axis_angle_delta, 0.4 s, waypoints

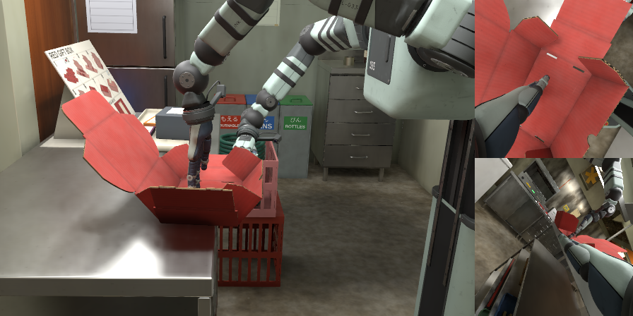R 369 -307 800, 11 42 -90, 21 87 44, 25, tips 46 87 62, 22 121 81, 4 129 86, -15 122 82. L 420 -9 917, -73 20 -65, -63 17 76, 25, tips 47 -87 62, 23 -120 82, 4 -130 84, -15 -122 82. Base. Camera 426 907 1244, -3 -95 -31, -100 2 2

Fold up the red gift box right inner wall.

right position: 3.9 0.3 3.7; rotation: -0.65 0.23 0.73 2.2; gripper: 2.5; thumb: 0.0 0.0 0.1; index: 0.0 0.0 0.0; middle: 0.0 0.1 -0.1
left position: -0.7 0.2 -0.6; rotation: 0.23 0.97 0.01 3.6; gripper: 1.0; thumb: 0.0 0.0 0.0; index: 0.0 0.0 0.0; middle: -0.1 1.1 1.1; ring: -0.1 0.0 0.0
base: 0.0 0.0 0.0
